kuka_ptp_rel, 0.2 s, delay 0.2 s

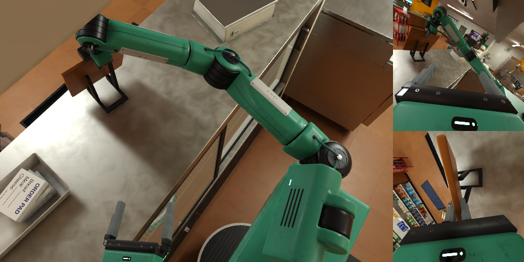R joints 103 9 -69 48 -116 98 -43, 820 -109 1558, 43 -8 -90, -88 19 -43, 12. L joints 60 41 5 144 -85 77 47, 365 161 1657, 47 -87 -10, -82 -48 32, 110. Torso joints 934. Camera 190 208 2311, 26 -36 -90, -81 -59 0

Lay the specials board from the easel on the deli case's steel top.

R: PTP_REL {A1 1.68, A2 -0.56, A3 0.28, A4 -1.36, A5 0.50, A6 1.06, A7 -0.78}
R: GRIP(0.5)
L: PTP_REL {A1 0.00, A2 0.02, A3 0.07, A4 0.05, A5 0.05, A6 0.01, A7 0.04}
